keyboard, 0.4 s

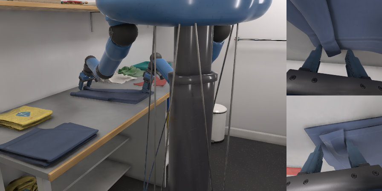R 11 441 1601, -29 94 17, -44 3 -90, 56. L -421 440 1688, -35 86 37, -70 3 -72, 56. Base. Camera 1273, -1 29 96, 100 2 0

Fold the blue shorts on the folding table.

R> a1 f1 w2 i6 l4 L> d7 w1 i6 l5
